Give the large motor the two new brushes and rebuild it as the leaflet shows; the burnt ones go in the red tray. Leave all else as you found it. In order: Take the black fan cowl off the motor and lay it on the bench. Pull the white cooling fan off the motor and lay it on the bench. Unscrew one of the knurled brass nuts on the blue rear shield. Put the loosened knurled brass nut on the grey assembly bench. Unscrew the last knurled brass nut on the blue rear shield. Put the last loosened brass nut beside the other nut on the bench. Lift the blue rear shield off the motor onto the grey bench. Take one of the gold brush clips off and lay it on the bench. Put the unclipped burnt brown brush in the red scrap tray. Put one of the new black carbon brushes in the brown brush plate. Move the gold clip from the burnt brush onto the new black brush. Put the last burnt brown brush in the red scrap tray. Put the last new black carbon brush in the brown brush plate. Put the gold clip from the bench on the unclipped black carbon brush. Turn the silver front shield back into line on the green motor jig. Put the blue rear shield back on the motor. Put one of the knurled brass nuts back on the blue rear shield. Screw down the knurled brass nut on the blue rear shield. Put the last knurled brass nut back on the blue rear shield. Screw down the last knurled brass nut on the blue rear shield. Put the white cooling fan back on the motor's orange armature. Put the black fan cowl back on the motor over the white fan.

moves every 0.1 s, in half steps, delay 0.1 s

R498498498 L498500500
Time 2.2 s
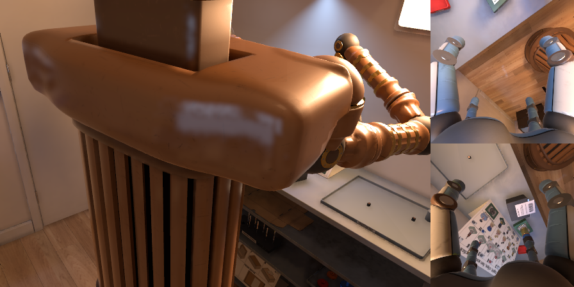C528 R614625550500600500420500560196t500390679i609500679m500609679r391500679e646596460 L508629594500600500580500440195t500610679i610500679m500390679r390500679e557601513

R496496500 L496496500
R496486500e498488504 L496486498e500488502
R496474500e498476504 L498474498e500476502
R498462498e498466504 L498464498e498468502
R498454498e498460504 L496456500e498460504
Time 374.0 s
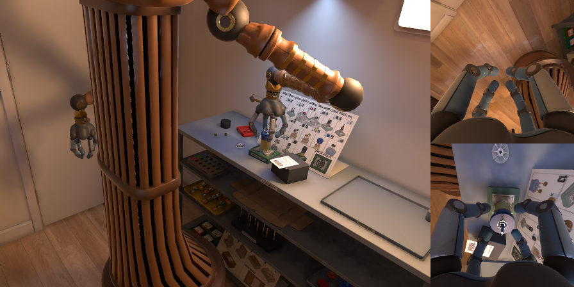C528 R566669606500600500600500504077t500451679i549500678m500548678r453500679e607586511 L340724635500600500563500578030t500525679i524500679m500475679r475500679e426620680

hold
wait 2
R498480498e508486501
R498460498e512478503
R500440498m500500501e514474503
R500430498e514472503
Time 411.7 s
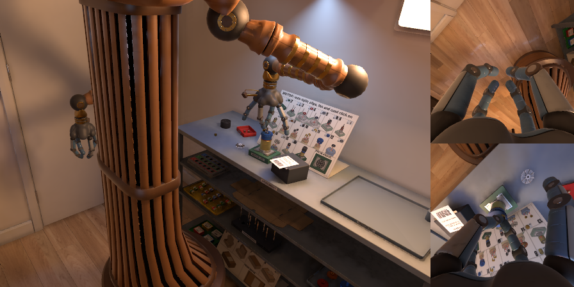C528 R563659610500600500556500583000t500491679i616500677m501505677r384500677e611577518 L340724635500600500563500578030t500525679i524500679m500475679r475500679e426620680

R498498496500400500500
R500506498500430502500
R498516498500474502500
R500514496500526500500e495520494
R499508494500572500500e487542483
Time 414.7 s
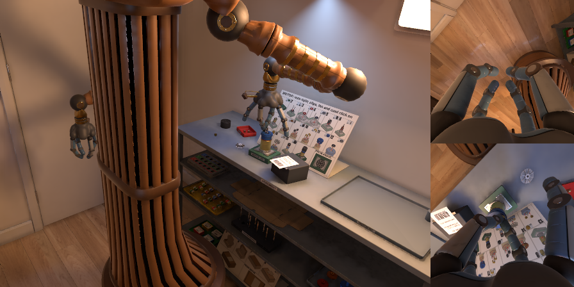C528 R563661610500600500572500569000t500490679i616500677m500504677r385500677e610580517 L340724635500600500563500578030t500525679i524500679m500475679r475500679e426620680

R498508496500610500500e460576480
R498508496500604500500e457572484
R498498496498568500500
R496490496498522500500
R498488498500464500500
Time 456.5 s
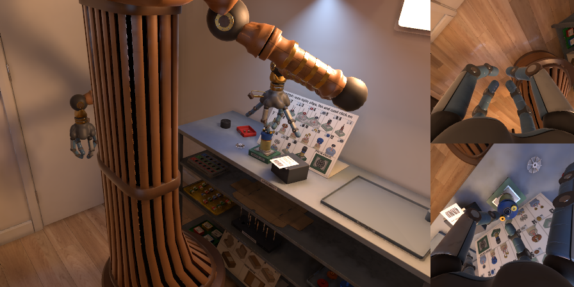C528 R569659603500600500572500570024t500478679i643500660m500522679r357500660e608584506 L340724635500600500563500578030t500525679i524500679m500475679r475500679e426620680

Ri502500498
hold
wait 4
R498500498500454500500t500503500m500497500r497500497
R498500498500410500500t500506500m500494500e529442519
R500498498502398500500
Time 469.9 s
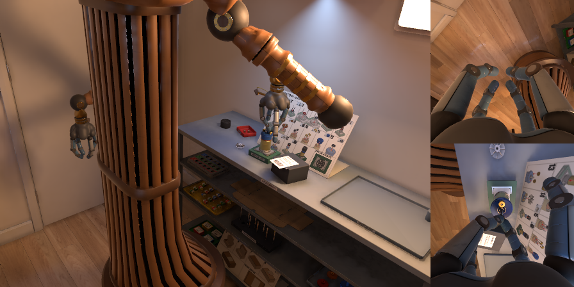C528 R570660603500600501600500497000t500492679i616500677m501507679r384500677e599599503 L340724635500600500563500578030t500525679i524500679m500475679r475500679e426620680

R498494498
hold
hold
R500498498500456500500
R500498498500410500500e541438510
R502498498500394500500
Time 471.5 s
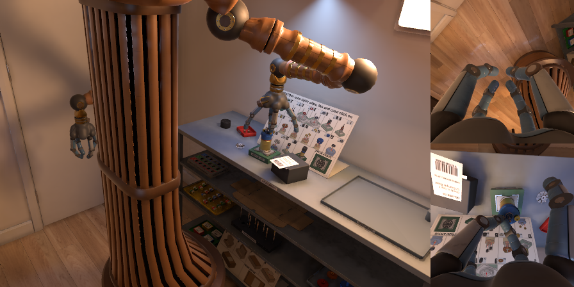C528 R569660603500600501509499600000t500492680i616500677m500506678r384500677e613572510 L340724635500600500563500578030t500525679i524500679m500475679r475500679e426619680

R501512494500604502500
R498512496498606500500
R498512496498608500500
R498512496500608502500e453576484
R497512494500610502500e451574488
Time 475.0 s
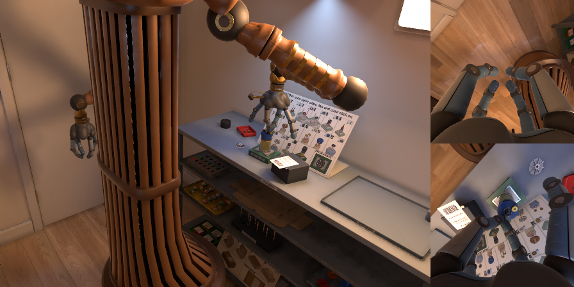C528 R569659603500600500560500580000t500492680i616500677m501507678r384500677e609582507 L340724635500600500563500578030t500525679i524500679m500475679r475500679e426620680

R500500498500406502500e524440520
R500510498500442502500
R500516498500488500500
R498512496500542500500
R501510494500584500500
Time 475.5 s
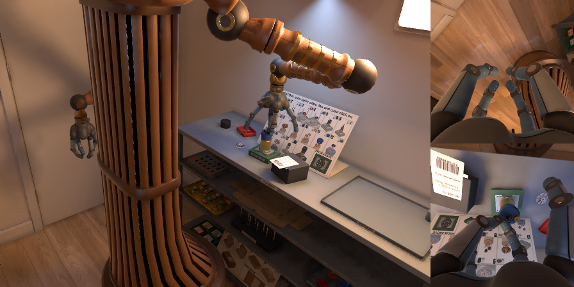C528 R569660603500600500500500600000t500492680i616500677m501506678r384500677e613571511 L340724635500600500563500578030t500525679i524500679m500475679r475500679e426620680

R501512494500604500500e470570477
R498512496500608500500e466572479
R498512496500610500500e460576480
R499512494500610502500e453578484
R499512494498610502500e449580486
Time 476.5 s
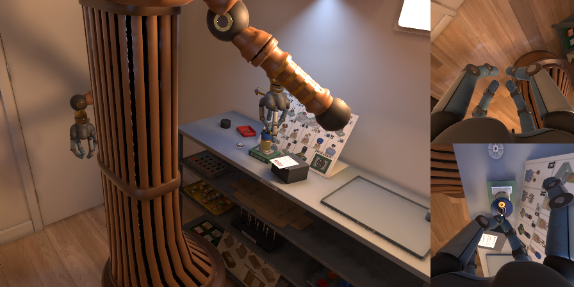C528 R569660603500600500600500495000t500492680i616500677m501506678r384500677e598600503 L340724635500600500563500578030t500525679i524500679m500475679r475500679e426620680

hold
hold
R500500498500456500500
R500500498500410500500e541438512
R502498498500394500500
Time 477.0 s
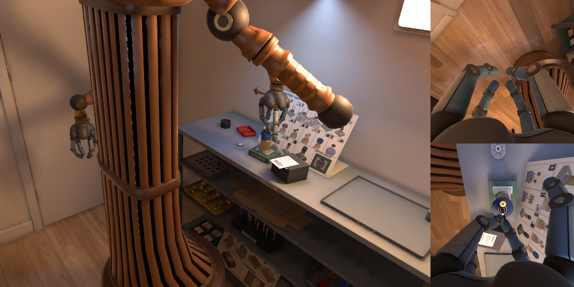C528 R569659603500600500600500508000t500492680i616500677m501506678r384500677e600597503 L340724635500600500563500578030t500525679i524500679m500475679r475500679e426620680

R500498498500394502500
R498498498500396502500e537432517
R498498498500396500500
R500498496500398500500
R500498496500402502500e524438520
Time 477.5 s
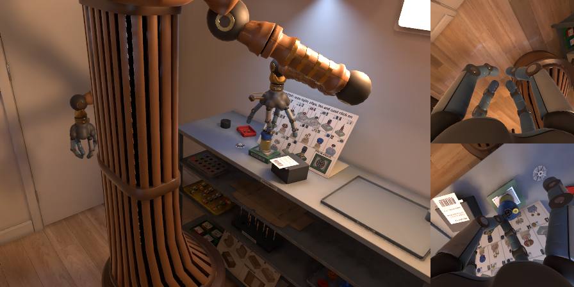C528 R569659603500600500546500589000t500492680i616500677m501506678r384500677e611578508 L340724635500600500563500578030t500525679i524500679m500475679r475500679e426620680

R500508498500434502500
R500516498
R498514498500532500500
R498512496500578500500
R500510496500600500500e472568478
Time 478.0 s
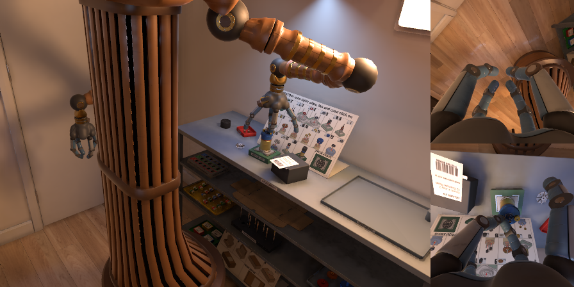C528 R569660603500600500509500600000t500492680i616500677m500505678r384500677e613571510 L340724635500600500563500578030t500525679i524500679m500475679r475500679e426620680

R500510496500604500500e470568479
R498510496500606500500e466570479
R498510496500608500500e460576480
R498510496500610502500e453578484
R498510496500610502500e449578488
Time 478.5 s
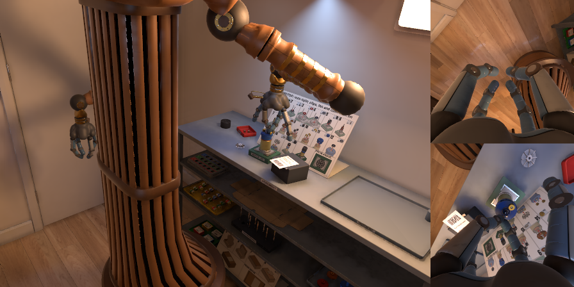C528 R570660603500600501587499550000t500492680i616500677m501506678r384500677e605589505 L340724635500600500563500578030t500525679i524500679m500475679r475500679e426620680

R496504496498580500500
R496494496498536500500
R498490496500482500500
R500492498500430500500e536448507
R498496498500400500500e545430514
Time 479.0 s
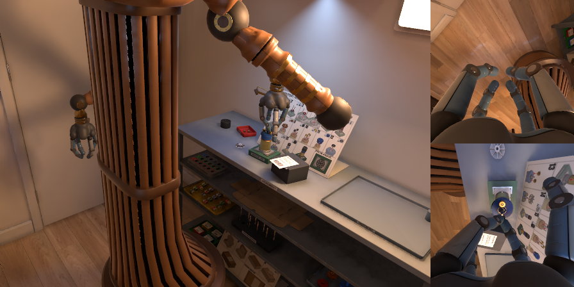C528 R569659603500600500600500503000t500492680i616500677m501506678r384500677e599599503 L340724635500600500563500578030t500525679i524500679m500475679r475500679e426620680

R500498498500394500500
R500498498500394500500e539430515
R500498496500396502500
R498498498500398502500e531434519
R500500498500400502500
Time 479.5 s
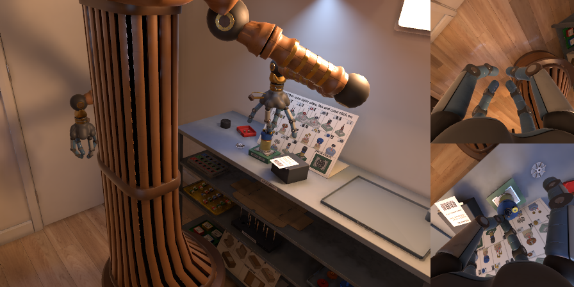C528 R569659603500600500552500585000t500492680i616500677m501506678r384500677e610580507 L340724635500600500563500578030t500525679i524500679m500475679r475500679e426619680

R500504498500420500500
R500512498500460500500
R498516496500510500500
R498512496500560500500t500509495m499491495e485542485
R501510494500592502500t500507496i505500498m499494497r495500498e476558480
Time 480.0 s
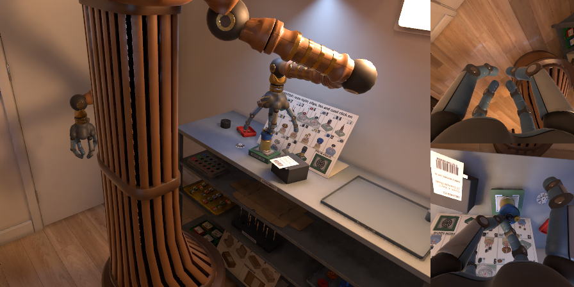C528 R569660603500600500504500600000t500492680i616500677m501506678r384500677e613572510 L340724635500600500563500578030t500525679i524500679m500475679r475500679e426619680

R501510494500604502500t500508496i507500497m500493496r493500497e470568477
R498512496500606500500t500509495m500491495e464574481
R498512496500608500500i501500499m500490494r499500499e459576482
R499510494498608500500t500510494i498500501m499489494r503500501e455578484
R498510496498610500500i496500502r504500502e449580488
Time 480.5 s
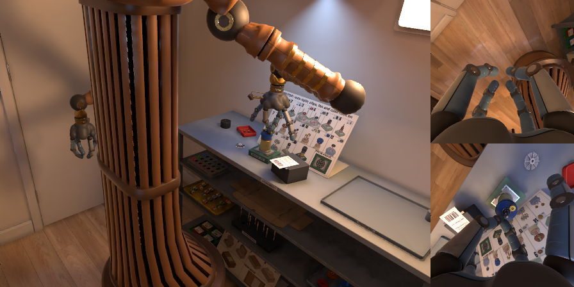C528 R570660603500600501583500556000t500492680i622500674m501506678r378500674e605588505 L340724635500600500563500578030t500525679i524500679m500475679r475500679e426620680

R496508496500596500500t500510494i496500502r504500502e453568492
R496498496500554500500
R496490496500504502500i498500501r502500501
R500492498500450500500i498500501
R500496498500410500500r501500501e545434512
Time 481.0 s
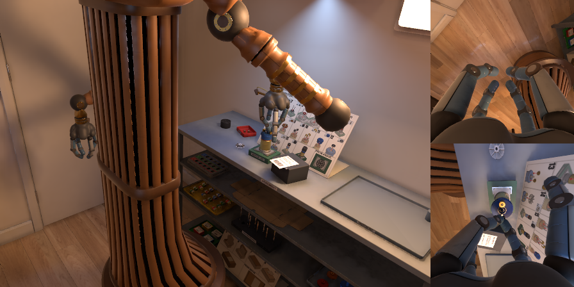C528 R569659603500600501600500499000t500492679i617500676m501506678r383500676e597601503 L340724635500600500563500578030t500525679i524500679m500475679r475500679e426620680

R500498496500396500500
R500498496500394500500r501500500
R498498498500396500500r501500500e536430519
R498498498500398502500
R500498498500398502500
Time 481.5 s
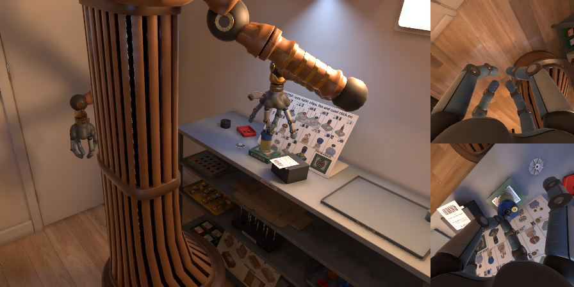C528 R569659603501600500560500580000t500492679i616500677m500506678r385500677e609582507 L340724635500600500563500578030t500525679i524500679m500475679r475500679e426620680

R500500498500406500500e524442520
R500508498500442500500
R500516498500488502500
R500512496500542502500
R499510494500584500500
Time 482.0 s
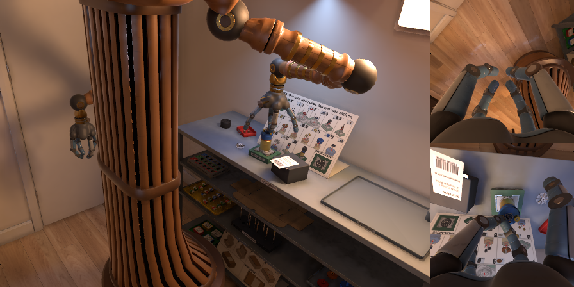C528 R569660603500600500500500600000t500491680i616500677m500505678r385500677e613571510 L340724635500600500563500578030t500525679i524500679m500475679r475500679e426619680

R499510494500604500500e470570479
R498512496500608500500e465572481
R498512496498610500500e462576481
R499510494498610502500e455578484
R499510494500610500500e449578486
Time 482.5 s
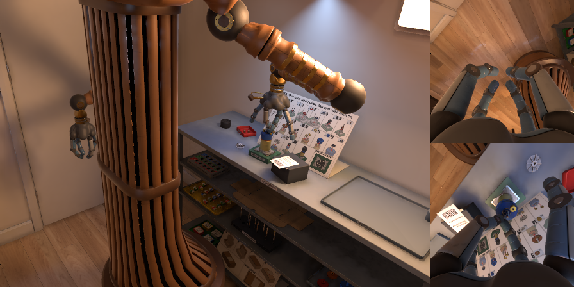C528 R570660603500600501579500561000t500491680i616500677m500505678r385500677e605588505 L340724635500600500563500578030t500525679i524500679m500475679r475500679e426620680

R496510496500604500500e447576489
R496502496498568500500e466548497
R496492496498526502500
R498490496m499489493
hold
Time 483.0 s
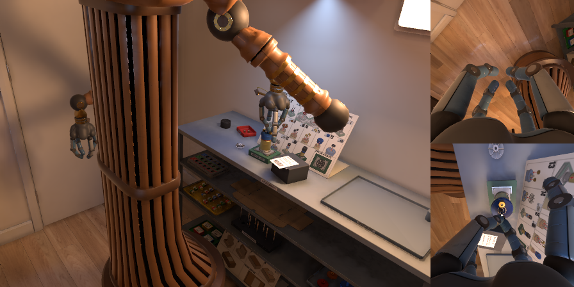C528 R569660603500600500600500495000t500492680i616500677m500506678r385500677e596602503 L340724635500600500563500578030t500525679i524500679m500475679r475500679e426620680

hold
hold
R500498500500454500500
R500498500500410500500e547436510
R500500498500394500500
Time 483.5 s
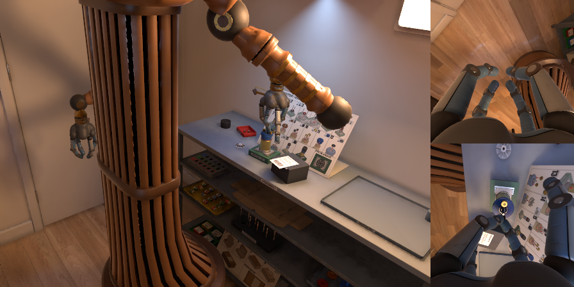C528 R569659603500600500598500519000t500492679i616500677m500506678r385500677e598600503 L340724635500600500563500578030t500525679i524500679m500475679r475500679e426620680

R500500496502394500500
R500498496502396502500e539428511
R500498496500398502500
R500498498500398500500
R498498498500402500500
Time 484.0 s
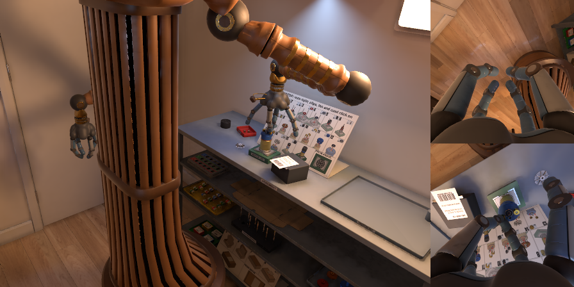C528 R569659603500600500537500593000t500492679i616500677m500506678r385500677e610580507 L340724635500600500563500578030t500525679i524500679m500475679r475500679e426620680

R498506498500434502500e515462515
R500516498
R500514498500532500500
R500510496500578500500
R500510496500600500500e470570477
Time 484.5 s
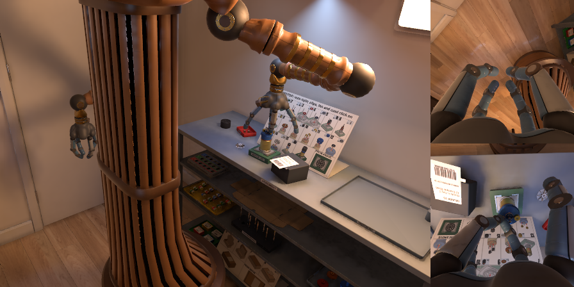C528 R569660603500600500517500599000t500491680i616500677m500505677r385500677e612574510 L340724635500600500563500578030t500525679i524500679m500475679r475500679e426619680

R500510496500608500500e466572479
R498510496500610500500e462574481
R498510496500610500500e455576484
R498510496498610500500e451578486
R498510496498608500500e447576489
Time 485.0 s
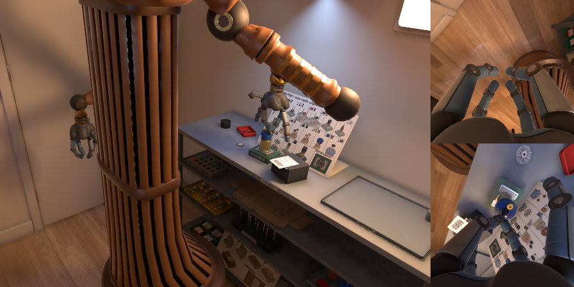C528 R570660603500600501592500538000t500492680i616500677m501505677r385500677e603592504 L340724635500600500563500578030t500525679i524500679m500475679r475500679e426620680

R498502496500576500500e466546495
R496492496500532500500e498504502
R498490496500476500500m499489494e525466508
R500492498500426500500e541440512
R500496498500400500500e545430514
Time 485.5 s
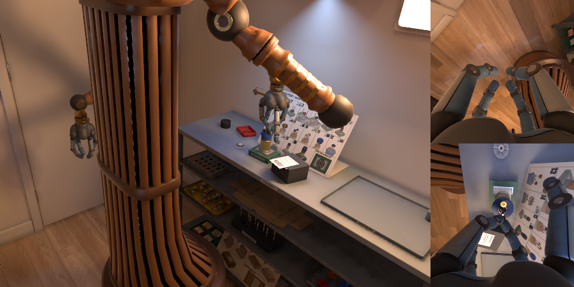C528 R569659603500600500599500513000t500492679i616500677m500506678r385500677e599598503 L340724635500600500563500578030t500525679i524500679m500475679r475500679e426620680

R500498496500394500500
R500498496500394502500
R498498498500396502500e535432519
R498498498500398500500
R500498498500400500500
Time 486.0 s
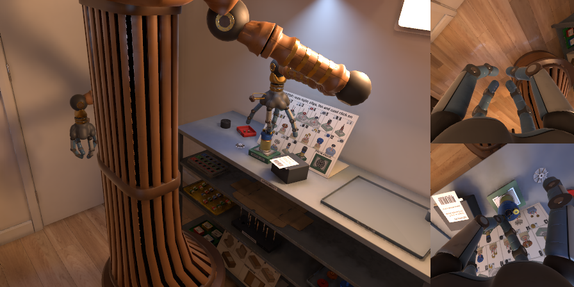C528 R569659603500600500542500591000t500492679i616500677m501506678r385500677e610580507 L340724635500600500563500578030t500525679i524500679m500475679r475500679e426620680

R500504498500422502500e520448520
R500514498500464502500e513466515
R500516498500516500500e500500504
R500510496500564500500e487536487
R498510496500594500500e478562476
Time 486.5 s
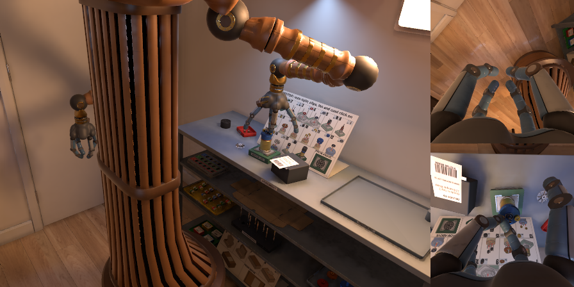C528 R569660603500600500512500599000t500491680i616500677m500505677r385500677e614569512 L340724635500600500563500578030t500525679i524500679m500475679r475500679e426619680

R498510496500604500500e472572476
R500510496500606500500e466574477
R498510496500608500500e462576481
R498510496500610500500e457576482
R498510496500610500500e453578484
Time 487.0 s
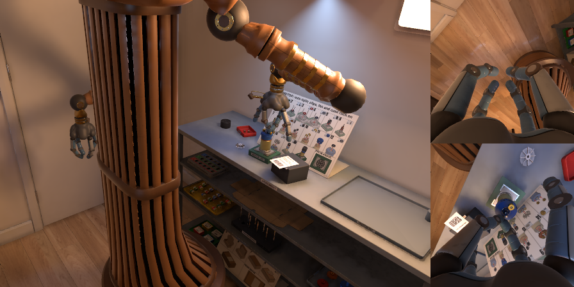C528 R570660603500600501589500546000t500491680i616500677m500505677r385500677e607586506 L340724635500600500563500578030t500525679i524500679m500475679r475500679e426619680

R498506496500592502500e457566488
R496496496500550502500
R498490496498500500500
R500490498500444498500
R500494498500406500500e543434514
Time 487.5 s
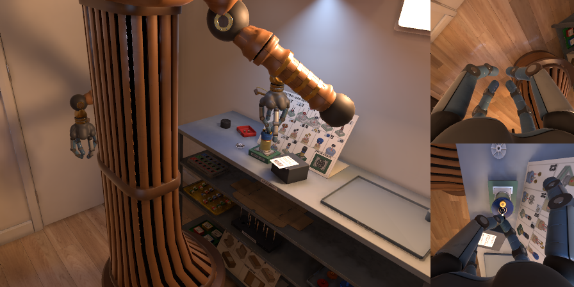C528 R569659603500600500600500506000t500492680i616500677m500506678r385500677e600597503 L340724635500600500563500578030t500525679i524500679m500475679r475500679e426620680

R498498496500394500500
R500498498500394500500e539428517
R500498498500396502500
R500498498500398502500e528434520
R500500498500400502500
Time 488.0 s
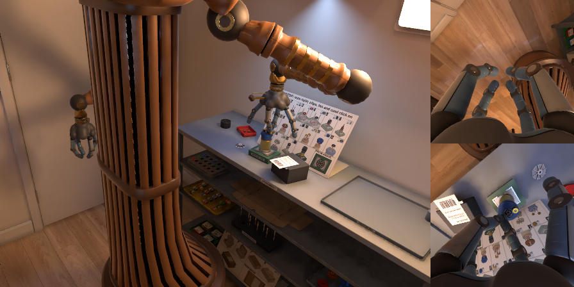C528 R569659603500600500549500587000t500492680i616500677m500506678r385500677e610579508 L340724635500600500563500578030t500525679i524500679m500475679r475500679e426620680

R498502498500410500500
R498510496500446500500
R500516496500492500500e500502504
R500512498502546500500e491528489
R500510496500586500500
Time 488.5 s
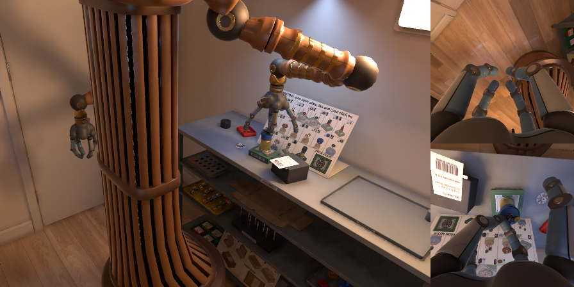C528 R569661603500600500505500600000t500491680i616500677m501505677r385500677e614569512 L340724635500600500563500578030t500525679i524500679m500475679r475500679e426620680

R500510496500602502500
R500510496500606502500e466574479
R498510496500608500500e466570479
R498510496498610500500e459574484
R498510496498610500500e453580486
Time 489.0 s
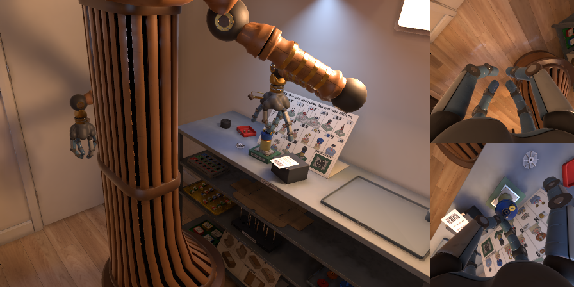C528 R570661603500600501585500553000t500491680i616500677m501505677r385500677e607585506 L340724635500600500563500578030t500525679i524500679m500475679r475500679e426620680

R498508496500604500500e451576488
R498500496500568500500e468546493
R498492496
R498490496500506500500
hold
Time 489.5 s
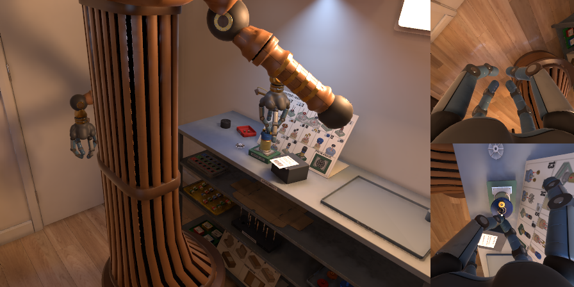C528 R569660603500600500600500495000t500491680i616500677m500506678r385500677e599599503 L340724635500600500563500578030t500525679i524500679m500475679r475500679e426620680

hold
R500498498
R500498498500494500500
R500498498500458500500
R500500498500418500500e539442513
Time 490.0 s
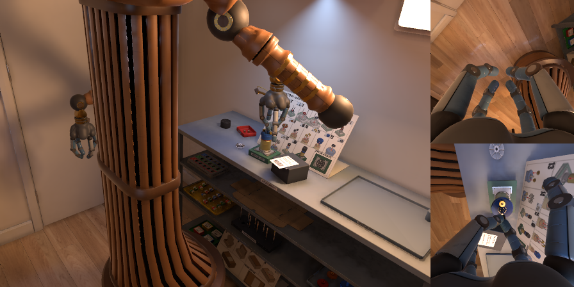C528 R569659603500600500600500501000t500491680i616500677m500506678r385500677e599598503 L340724635500600500563500578030t500525679i524500679m500475679r475500679e426620680

R500500498500398500500
R500498498500394500500
R498498498500396500500e537430517
R498498498500396502500
R500498496500398502500
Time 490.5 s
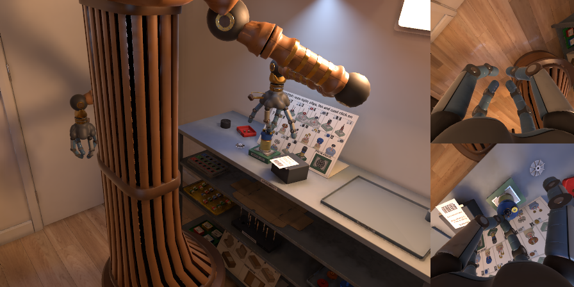C528 R569659603500600500556500583000t500491680i616500677m500506678r385500677e609581507 L340724635500600500563500578030t500525679i524500679m500475679r475500679e426620680

R500498498500400502500e524440520
R500506498500430500500
R500516498
R498516498502526500500
R498510496500574500500e484548481
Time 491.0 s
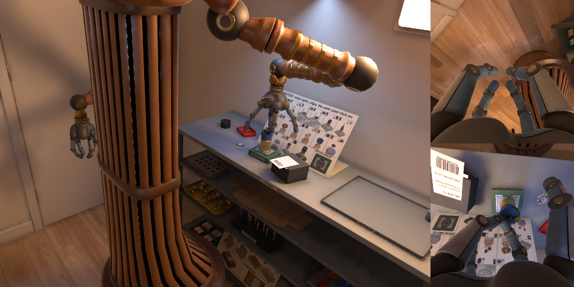C528 R570661603500600500502500600000t500491680i616500677m500505677r385500677e614569511 L340724635500600500563500578030t500525679i524500679m500475679r475500679e426620680

R498510496500598502500e476562480
R500510496500604502500e470570477
R498510496500606500500e464574479
R498510496500608500500e459576482
R498510496498608500500e455578484
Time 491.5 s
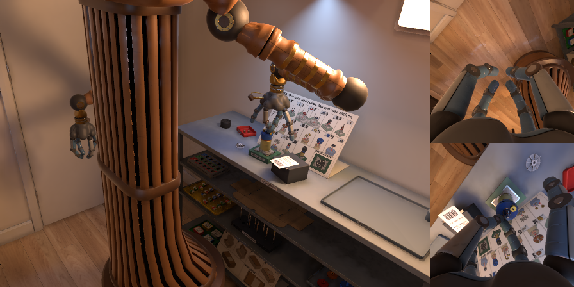C528 R570661603500600501580500560000t500491680i616500677m500505677r385500677e608584506 L340724635500600500563500578030t500525679i524500679m500475679r475500679e426620680

R498510496498610500500e449580488
R496504496500586500500e458560492
R496494496500542500500
R498490496500486500500
R500490498500434500500
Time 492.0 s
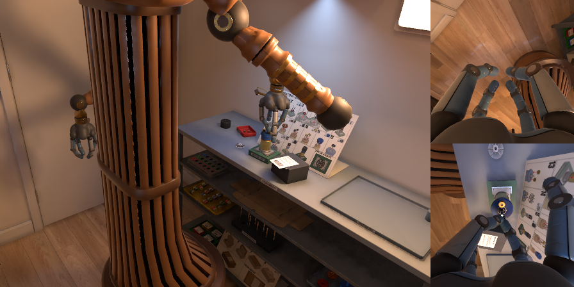C528 R569660603500600500600500497000t500491680i616500677m500506678r385500677e598600503 L340724635500600500563500578030t500525679i524500679m500475679r475500679e426620680

R500496498500402500500e545430514
R500498498500394500500
R500498498500394500500
R498498496500396502500e535432519
R498498498500398502500
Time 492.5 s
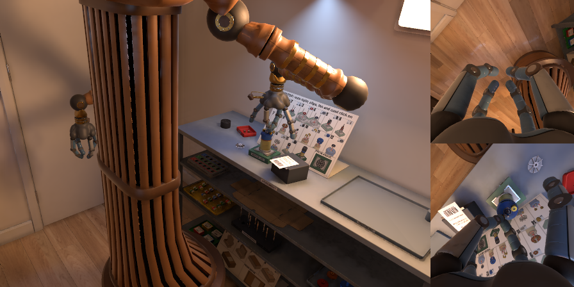C528 R569659603500600500562500578000t500491680i616500677m500506678r385500677e608584506 L340724635500600500563500578030t500525679i524500679m500475679r475500679e426620680

R500498498500400500500
R500502498500416500500e518450522
R500512498500454502500
R500518496500504502500
R498510496500556500500
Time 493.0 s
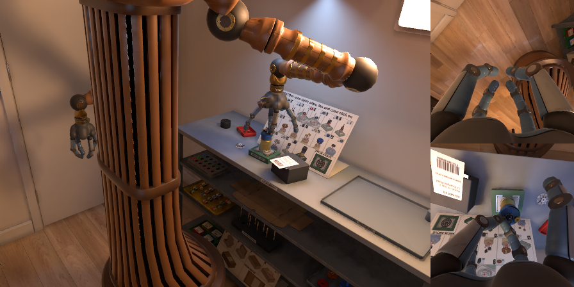C528 R569661603500600500499500600000t500491680i616500677m500505677r385500677e614570511 L340724635500600500563500578030t500525679i524500679m500475679r475500679e426620680

R500510496500592500500e476560480
R500510496500604500500e472566480
R500510496500604500500e466572479
R498510496500606500500e462576481
R498510496500610500500e455576484
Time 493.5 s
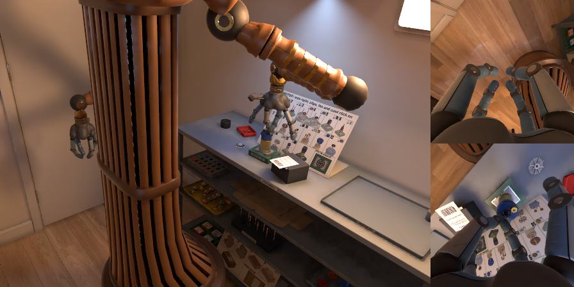C528 R570661603500600501575500566000t500491680i616500677m501505677r385500677e608584506 L340724635500600500563500578030t500525679i524500679m500475679r475500679e426620680

R498510496498610500500e451578486
R498508496498600500500e453570490
R496498496500560500500
R496490496500510500500
R500490496500454500500
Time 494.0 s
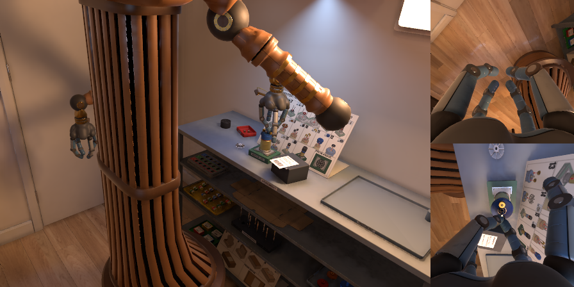C528 R569660603500600500600500496000t500491680i616500677m500506678r385500677e597600503 L340724635500600500563500578030t500525679i524500679m500475679r475500679e426620680

R500494498500412500500e543436512
R500498498500396500500
R500498498500394500500
R500498498500396502500e539430517
R500498498500398502500
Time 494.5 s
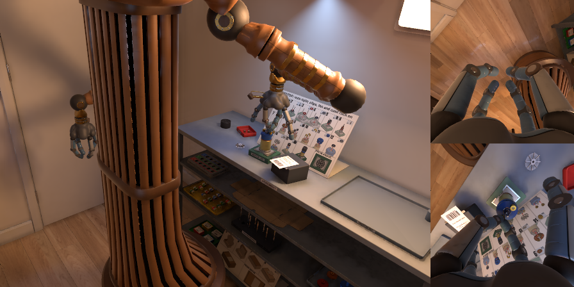C528 R569659603500600500569500573000t500491680i616500677m500506678r385500677e607586506 L340724635500600500563500578030t500525679i524500679m500475679r475500679e426619680

R500498496500398500500
R498498496500402500500e524440520
R498508498500438502500
R500516498500484502500
R500514498500536500500
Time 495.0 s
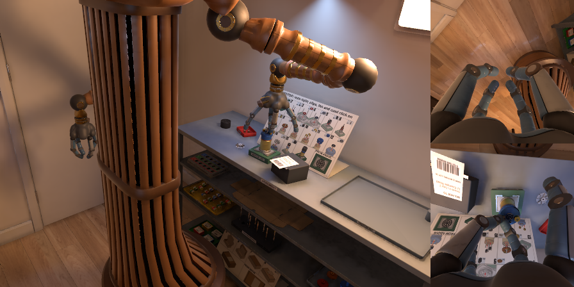C528 R569661603500600500499500600000t500491680i616500677m500505678r385500677e614570511 L340724635500600500563500578030t500525679i524500679m500475679r475500679e426620680

R500510496500580500500
R500510496500602500500e470570477
R500510496500608500500e468570479
R500510496500610500500e462572481
R498510496500610500500e455576482
